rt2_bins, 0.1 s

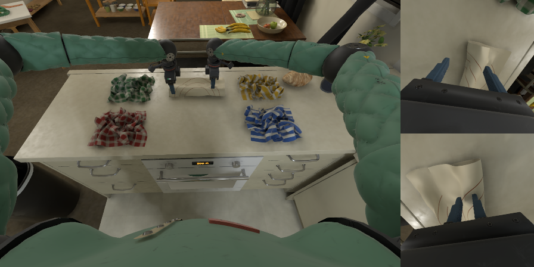R 898 -73 971, 0 0 -100, -100 0 0, 24. L 843 141 1011, 17 0 -99, 99 1 17, 80. Base. Head 0 55. Camera 133 1 1583, 57 0 -82, 0 -100 0

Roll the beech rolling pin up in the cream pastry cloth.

0 128 128 128 128 128 128 200 128 128 128 128 128 128 70 128 128 128 128 128
